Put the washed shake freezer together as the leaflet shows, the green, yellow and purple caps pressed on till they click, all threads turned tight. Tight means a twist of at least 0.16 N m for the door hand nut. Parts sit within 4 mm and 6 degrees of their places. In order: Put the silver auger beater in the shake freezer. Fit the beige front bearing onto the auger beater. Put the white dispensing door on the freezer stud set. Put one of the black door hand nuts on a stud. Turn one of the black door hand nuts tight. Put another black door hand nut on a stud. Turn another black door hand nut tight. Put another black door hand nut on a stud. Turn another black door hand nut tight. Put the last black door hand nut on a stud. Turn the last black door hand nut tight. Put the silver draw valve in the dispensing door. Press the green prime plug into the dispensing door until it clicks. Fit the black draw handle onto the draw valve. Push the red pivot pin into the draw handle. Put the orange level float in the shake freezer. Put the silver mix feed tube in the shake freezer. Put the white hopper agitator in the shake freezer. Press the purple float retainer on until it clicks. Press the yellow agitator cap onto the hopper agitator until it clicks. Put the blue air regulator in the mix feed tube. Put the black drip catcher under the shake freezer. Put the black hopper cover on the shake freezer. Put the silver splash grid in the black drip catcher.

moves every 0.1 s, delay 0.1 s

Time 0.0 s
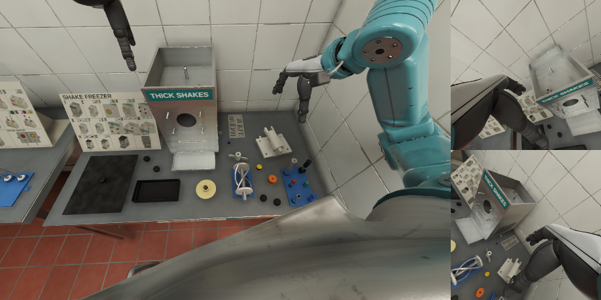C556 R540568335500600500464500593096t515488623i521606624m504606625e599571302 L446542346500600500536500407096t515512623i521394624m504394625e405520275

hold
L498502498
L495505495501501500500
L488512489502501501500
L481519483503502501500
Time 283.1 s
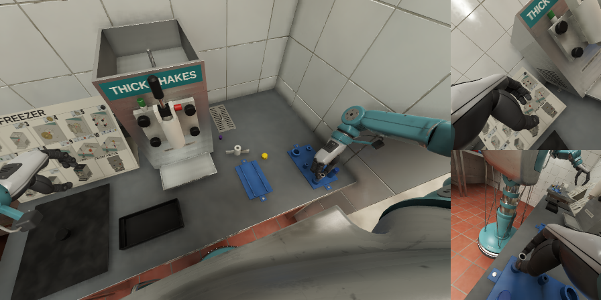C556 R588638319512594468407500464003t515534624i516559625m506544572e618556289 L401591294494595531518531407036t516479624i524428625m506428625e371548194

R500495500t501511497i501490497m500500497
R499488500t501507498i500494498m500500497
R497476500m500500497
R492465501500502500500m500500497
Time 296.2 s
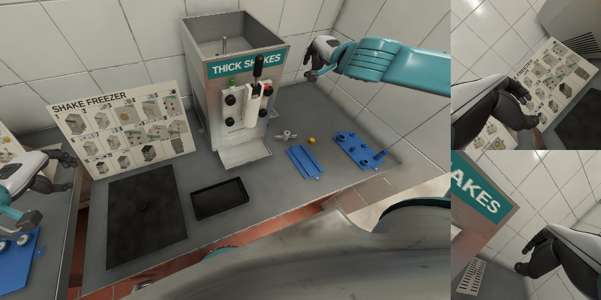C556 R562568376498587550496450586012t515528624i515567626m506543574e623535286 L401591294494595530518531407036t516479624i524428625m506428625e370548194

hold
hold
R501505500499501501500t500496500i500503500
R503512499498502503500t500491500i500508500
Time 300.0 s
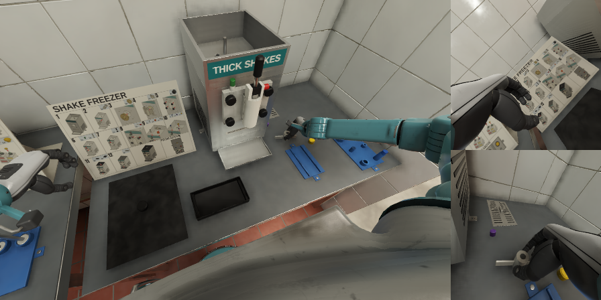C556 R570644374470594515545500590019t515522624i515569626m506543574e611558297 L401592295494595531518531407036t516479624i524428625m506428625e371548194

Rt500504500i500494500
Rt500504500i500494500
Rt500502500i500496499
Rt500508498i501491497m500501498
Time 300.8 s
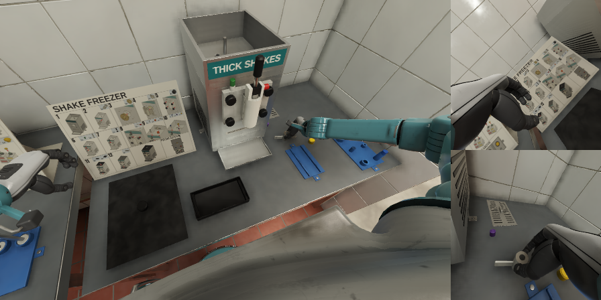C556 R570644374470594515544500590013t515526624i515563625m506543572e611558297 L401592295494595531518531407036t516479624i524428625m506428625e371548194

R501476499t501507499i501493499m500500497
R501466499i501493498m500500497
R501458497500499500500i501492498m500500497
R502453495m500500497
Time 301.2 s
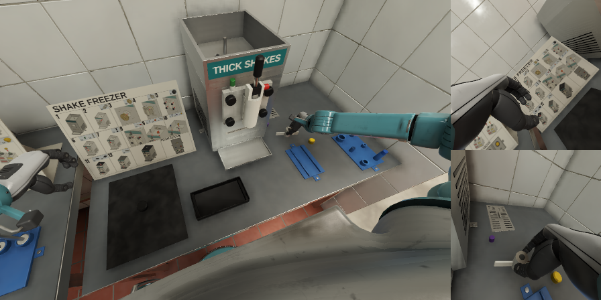C556 R570633374470594516544500590014t515525624i515564626m507544568e616551295 L401592295494595531518531407036t516479624i524428625m506428625e371548194

R503449493499499500500t500509498m500500497
R503446492t500511497i501491497m500500497
R503445492500498500500t501512497i502489497
R503445492t501513497i502487496m500501498
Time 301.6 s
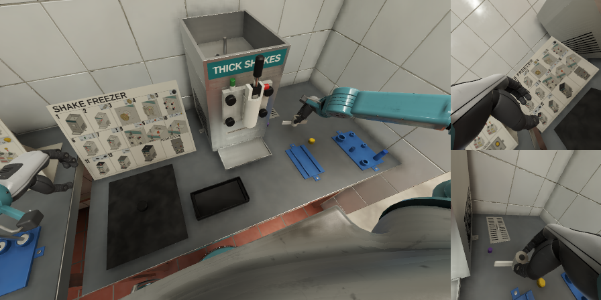C556 R571611370470594515543500590013t515526624i515564625m507544564e622540288 L401592295494595531518531407036t516479624i524428625m506428625e371548194

R503445492500498501500t501514496i502485495
R503445492499498501500t501516496i502484495
R503445491
R503445491500499500500
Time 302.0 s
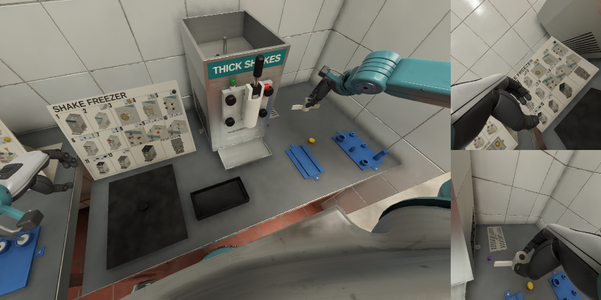C556 R573587367469594514541500591013t515526624i515563625m507545563e626532281 L401592295494595531518531407036t516479624i524428625m506428625e371548194

R503445492500498500500e505494490
R503445492
R503445492
R503445492499499500500
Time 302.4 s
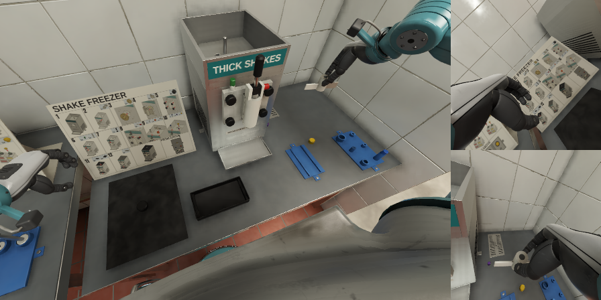C556 R574563363468594514539500592013t515526624i515563625m507545563e627530278 L401591294494595531518531407036t516479624i524428625m506428625e371548194

R499445494500498500500
R494447497500497500500
R483453505500497500500
R471462514500497500500e472503550
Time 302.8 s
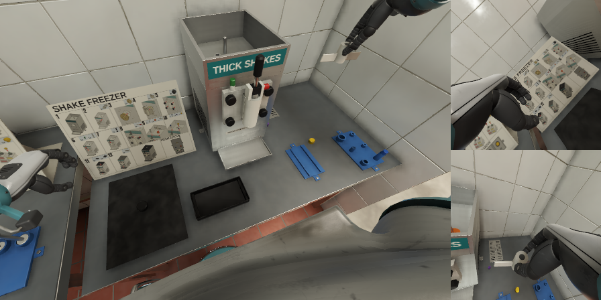C556 R573540361468594513536500593013t515526624i515563625m507545563e622531287 L401591295494595531518531407036t516479624i524428625m506428625e371548194

R460477523500496500500e466502551
R454491527500496500500e464500545
R452501529500496500500t501514497i502486496e462500540
R452505529500497500500t501513497i502488496e464500533
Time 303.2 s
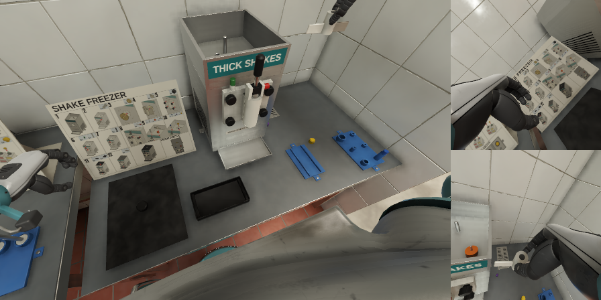C556 R556531370467594510531500595013t515526624i515563625m507545563e607531307 L401591294494595531518531407036t516479624i524428625m506428625e371547194

R453507529500497500500t501514496i502486495
R453506530501497500500t502516496i503484495
R453507530501496500500
R453507529501496500500
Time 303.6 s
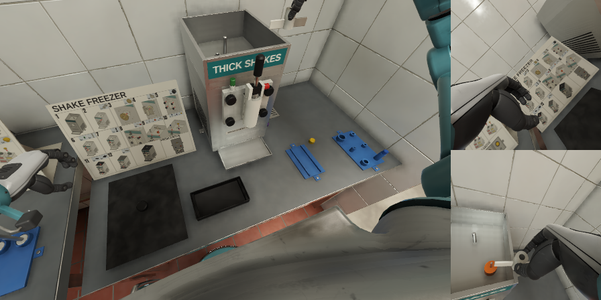C556 R535534383467594508526501597013t515526624i515563625m507545563e590531319 L401591294494595530518531407036t516479624i524428625m506428625e371547194

R453506529501497500500
R453506530501497500500
R453507530501496500500
R454508529502497501500
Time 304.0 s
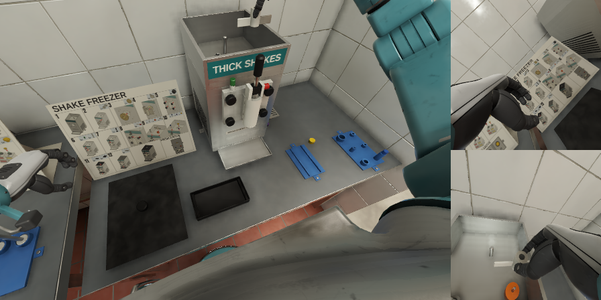C556 R515537395467594506520501598013t515526624i516563626m507545563e570528325 L401591294494595530518531407036t516479624i524428625m506428625e371548194

R461512525502498501500
R469516520501498500500
R482516512
R493514506
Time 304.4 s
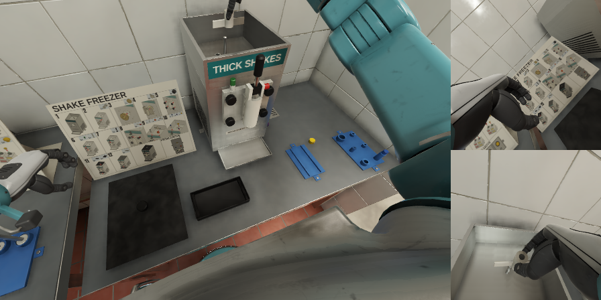C556 R499542404467594505517501599013t515526624i516563626m507545563e555528326 L401591294494595531518531407036t516479624i524428625m506428625e371548194

R500509502501500501500t501513497i501487496
Rt501508498i500492498
Rt501507498i500493498
Ri501493498
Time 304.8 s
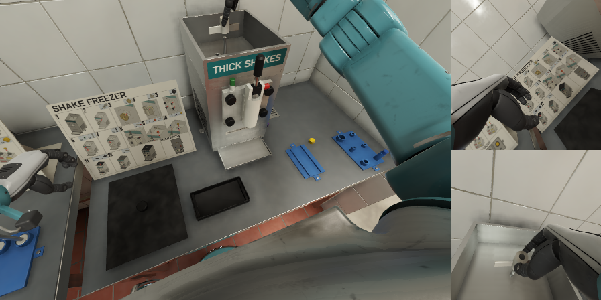C556 R498545405466594506516500599013t515526624i515564626m507545563e555529327 L401591294494595531518531407036t516479624i524428625m506428625e371547194

hold
hold
hold
R501504501
R501508502501500499500
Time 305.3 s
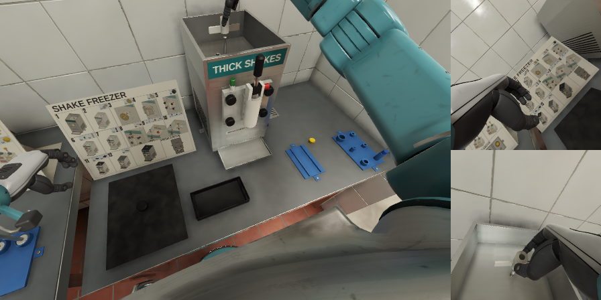C556 R499546405466594506516500599014t515526624i515564625m507545563e555530327 L401591294494595531518531407036t516479624i524428625m506428625e371547194

R501510502
R500509501
R500507500e503501500
R500505499
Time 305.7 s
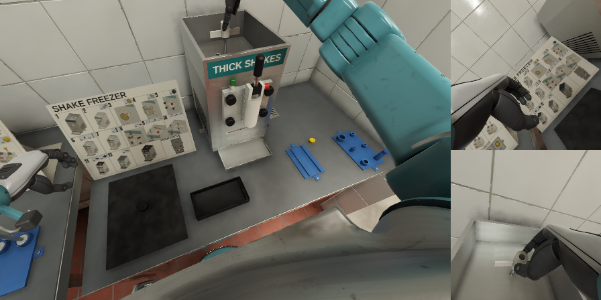C556 R499549406467594507516499599014t515526624i515564625m507545563e556531327 L401591294494595531518531407036t516479624i524428625m506428625e371547194

R501503500
hold
hold
hold
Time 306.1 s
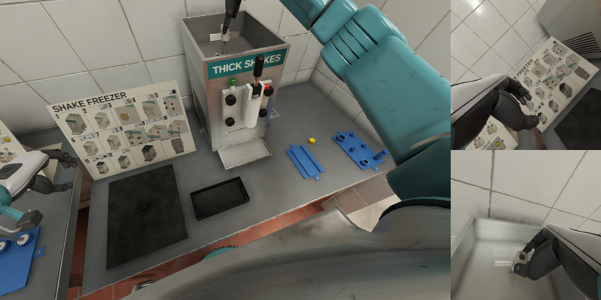C556 R499551406467594507516499599014t515526624i515564625m507545563e557532327 L401591294494595531518531407036t516479624i524428625m506428625e371548194

R500505500
R500512500
R500521500
R500525500
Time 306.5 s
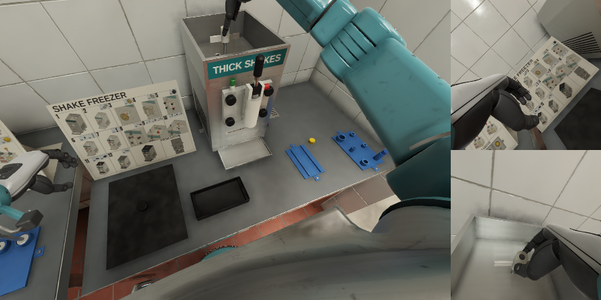C556 R499554406467594507517499599014t515526624i515564625m507545563e558535327 L401591294494595531518531407036t516479624i524428625m506428625e371548194

R500522500
R500514501
R500507501
hold
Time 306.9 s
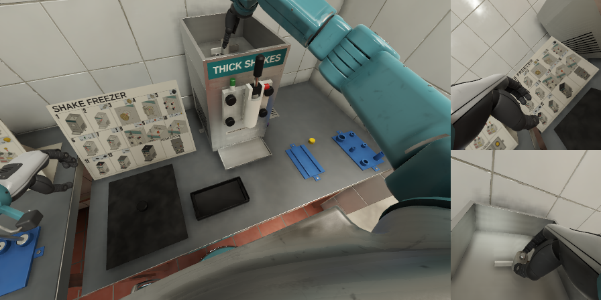C556 R499562406467594507516499599014t515525624i515563625m507545563e559539327 L401591294494595531518531407036t516479624i524428625m506428625e371548194

hold
Rt500506499i501495499
Rt500502500i500498500
Rt500499500i500501500
Rt500499500i500501500
Rt500498500i500502500
R500500500t500498500i500503500
Rt500494500i500508500m500500502
Rt500492500i500510500
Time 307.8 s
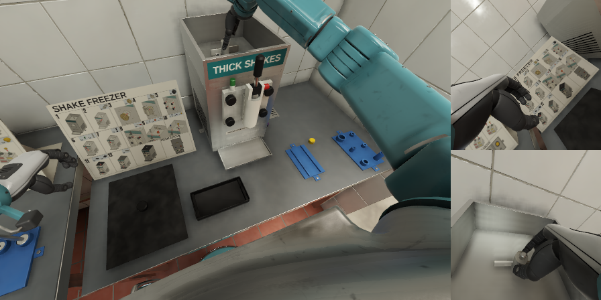C556 R499562406467594507516499599020t515521624i515568626m507545563e559539327 L401591294494595531518531407036t516479624i524428625m506428625e371548194

Rt500495500m500498507
Rt500499500i500505500m500498508
Rm500499507
Rm500501505
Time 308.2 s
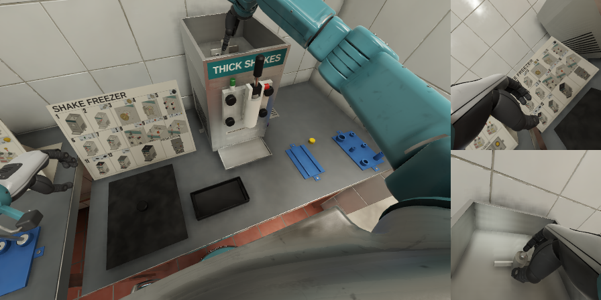C556 R499562406467594507516499599028t515517624i515576626m507543571e559539327 L401591294494595531518531407036t516479624i524428625m506428625e371548194

hold
hold
R501499500
R502495499
R504488498
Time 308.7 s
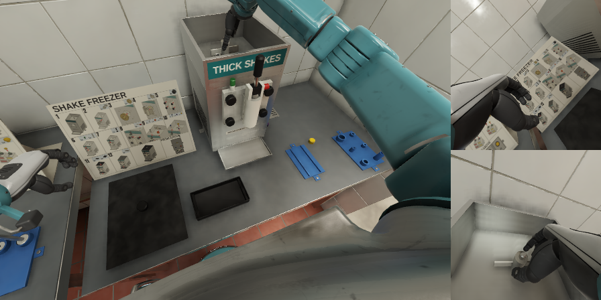C556 R499562406467594507516499599028t515517624i515576626m507544574e559538327 L401591294494595531518531407036t516479624i524428625m506428625e371548194

R509477494
R513466491
R514457490500496500500
R518455491499493500500e512477498
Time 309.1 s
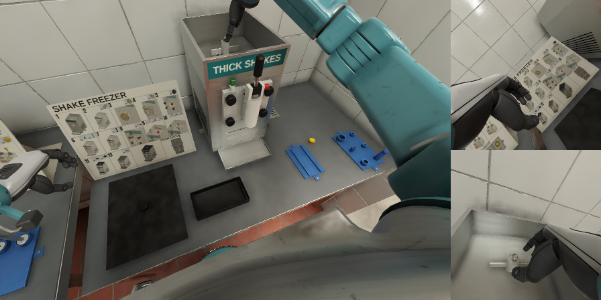C556 R503550403467594507516499599028t515517624i515576626m507544574e563533326 L401591294494595531518531407036t516479624i524428625m506428625e371548194

R531467493499492500500e523483496
R547481494499493500500
R555492494499494500500
R556498494500495500500
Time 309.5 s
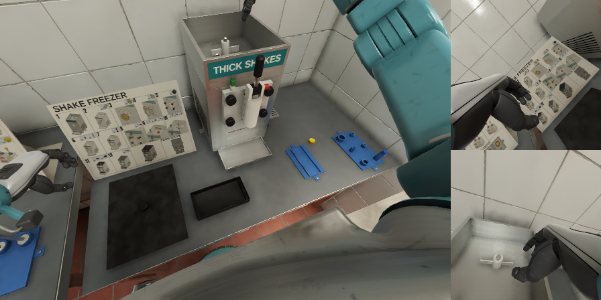C556 R519538400466594502505499600028t515517624i515576626m507544574e576530324 L401592295494595531518531407036t516479624i524428625m506428625e371548194

R555502494500495500500
R555504494499495500500
R553513495499496500500
R548523495500496500500
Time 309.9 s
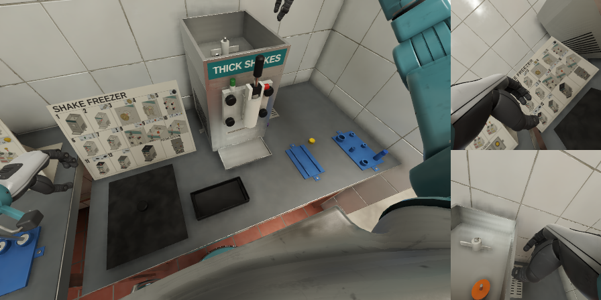C556 R542539397466594500498499600028t515517624i515576626m507544574e592533318 L401592295494595531518531407036t516479624i524428625m506428625e371548194

R537537496500496500500
R525546497e525516483
R513553499499499500500
R505555499499499500500
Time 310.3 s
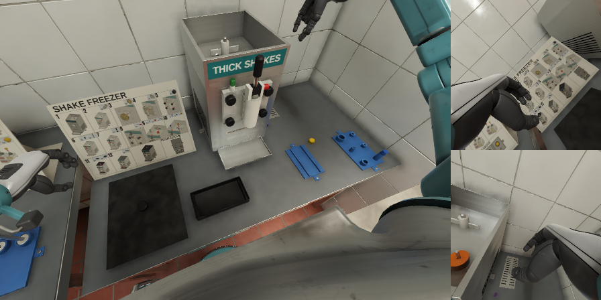C556 R556556396466594498494500600028t515517624i515576626m507544574e602541311 L401591294494595531518531407036t516479624i524428625m506428625e371548194

R502556500500499500500
R500556500
R500556500
R500556500500499500500
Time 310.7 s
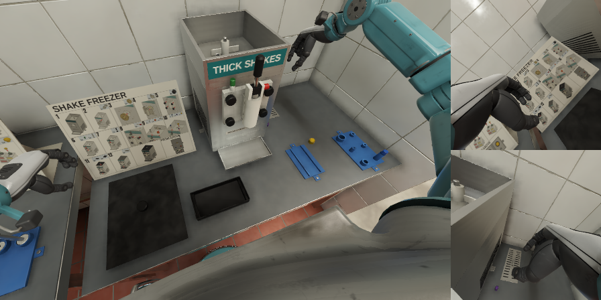C556 R557580396466594498492500600028t515517624i515576626m507544574e605549307 L401591294494595531518531407036t516479624i524428625m506428625e371548194

R500556500
R500557500e496516498
R500556500
R500556500500499500500
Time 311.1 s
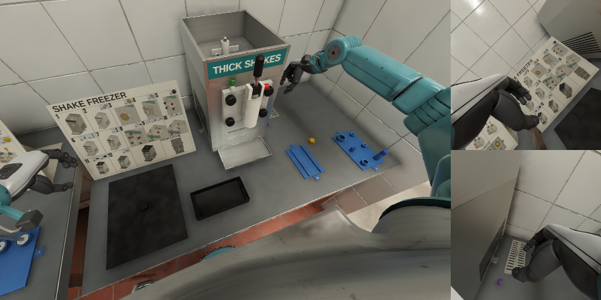C556 R557604396466594497491500600028t515517624i515576626m507544574e603556306 L401591295494595531518531407036t516479624i524428625m506428625e371548194

R500556500
R499554500
R497549499
R496543499
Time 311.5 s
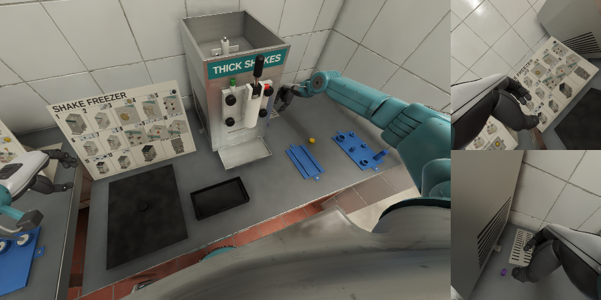C556 R557627396466594496490500600028t515517624i515576626m507544574e596566307 L401591295494595531518531407036t516479624i524428625m506428625e371548194

R496530500
R496518500
R497508500500499500500
hold
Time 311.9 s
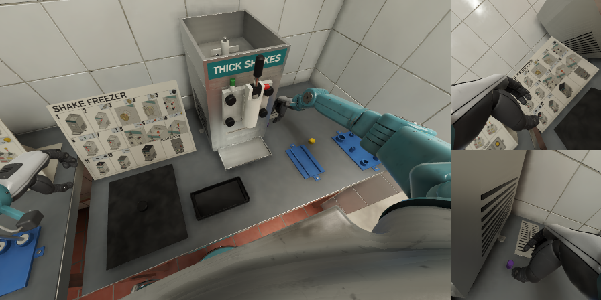C556 R555639395466594496490500600028t515517624i515576626m507544574e591571307 L401591295494595531518531407036t516479624i524428625m506428625e371548194

hold
hold
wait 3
R501500501
hold
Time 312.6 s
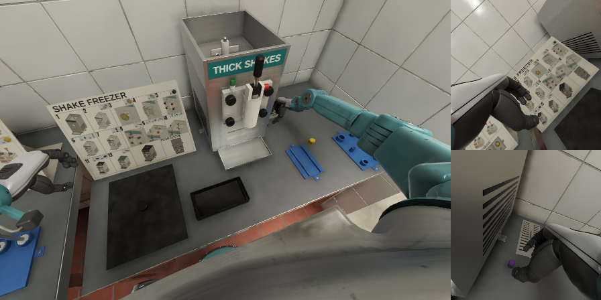C556 R555639396466594496490500599028t515517624i515576626m507544574e591571307 L401591295494595531518531407036t516479624i524428625m506428625e371548194

hold
hold
R498506499t500505500i500494500
R495512499
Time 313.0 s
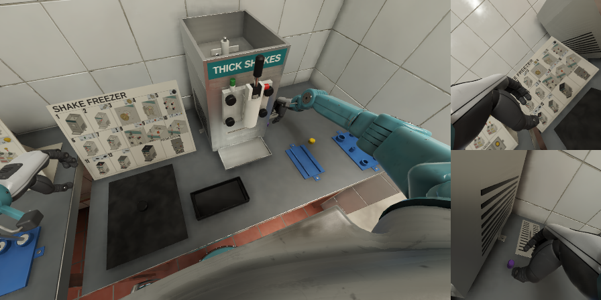C556 R555640396466594496490500599027t515518624i515575626m507544574e590571308 L401591295494595531518531407036t516479624i524428625m506428625e371548194

R493517499i500494500
R493520499t499500500i500498500
R494519499500501500500t500504499i500494499m499500499
R495514500t500501500i500499500m499500500
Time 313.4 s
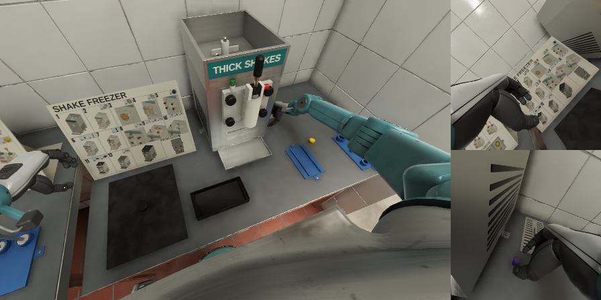C556 R552647395466594496490501599021t515522624i515570626m507544574e585575308 L401591295494595531518531407036t516479624i524428625m506428625e371548194

R497507500t500502500i500497500
Rt501506499i501494498m500500498
Rt500501500i500501500m500500501
hold
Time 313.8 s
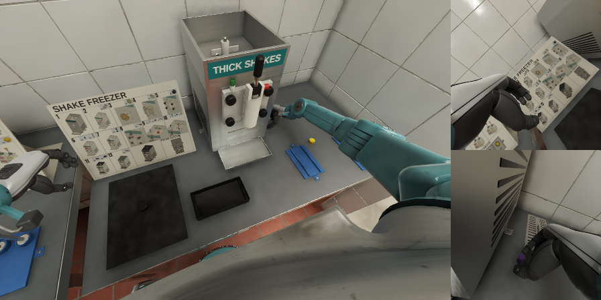C556 R551649395466594496490500600014t516526624i516565625m506544573e583576308 L401591295494595531518531407036t516479624i524428625m506428625e371548194

Rt499500501i499501501
Rt500503500i500496500
Rt500504500i500495500
Rt500505500i500495500
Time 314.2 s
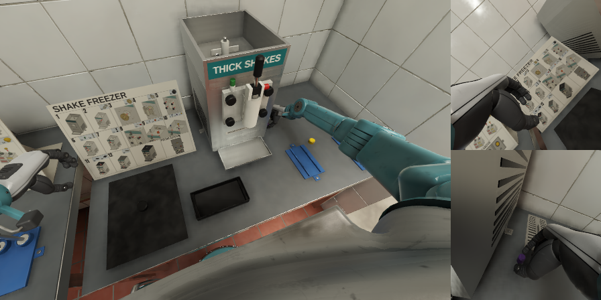C556 R551649395466594496490500600013t515527624i515566625m506544574e583576308 L401591295494595531518531407036t516479624i524428625m506428625e371548194

Ri500496500
Rt500504500i500495500
Rt500504500i500495500
Rt500504500i501495500
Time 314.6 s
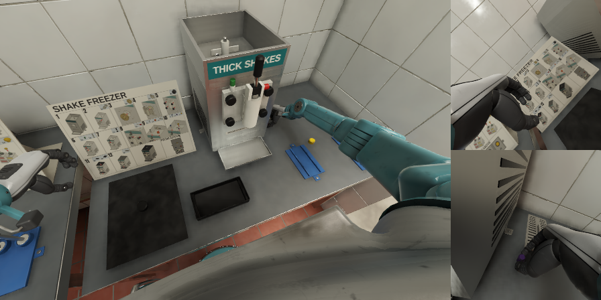C556 R551649395466594496490500600006t515531624i516561626m506544575e583576308 L401591295494595531518531407036t516479624i524428625m506428625e371548194

Rt500502499i501497499
Rt500508498i501491497m500500497
Rt501514495i502486494
Rt501515495i502486494m500500497
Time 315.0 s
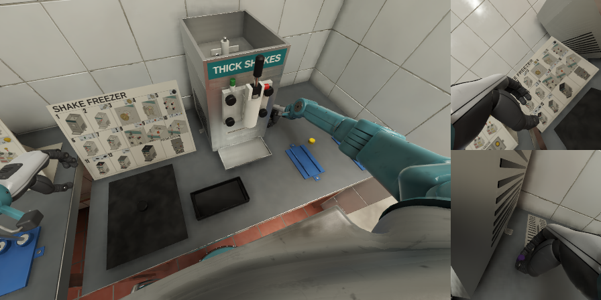C556 R551649395466594496490500600004t515532624i516559625m506544573e583576308 L401591295494595531518531407036t516479624i524428625m506428625e371548194

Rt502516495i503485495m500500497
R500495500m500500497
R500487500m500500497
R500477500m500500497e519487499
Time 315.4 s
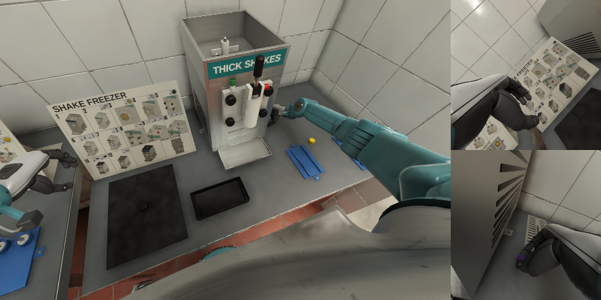C556 R551647395466594496490500600003t515533624i517558626m506544569e585575308 L401591295494595531518531407036t516479624i524428625m506428625e371548194

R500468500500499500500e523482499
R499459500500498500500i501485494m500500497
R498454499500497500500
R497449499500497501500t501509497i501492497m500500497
